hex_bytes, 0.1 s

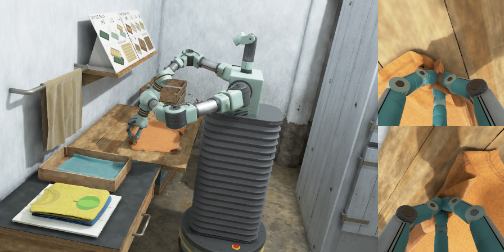R -201 684 2051, -46 89 1, 89 46 2, 0, tips 0 -5 147, 5 4 148, -10 6 147. L -216 749 1730, -30 95 4, -95 -30 -2, 3, tips 0 5 147, 10 -7 146, -8 -7 147. Base. Camera 1593, 4 35 94, 99 -11 0

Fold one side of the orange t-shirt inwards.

80184780E7EF7F37E4BBA8008008008008008008008008008057D77F67C47F4800C3F800800800800800800800800800800800800
